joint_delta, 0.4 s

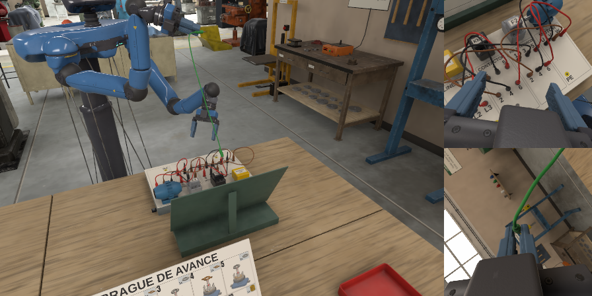R joints -10 79 96 22 -106 108, 679 -26 683, 78 51 -35, -47 10 -88, 11. L joints -8 42 83 36 -105 -52, 658 2 216, 15 -60 -79, -97 -24 0, 94. Torso joints 679. Base. Camera 1362 -924 846, -47 72 -51, 85 53 -2

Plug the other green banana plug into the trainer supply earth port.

R500500500500500500489 B500500500
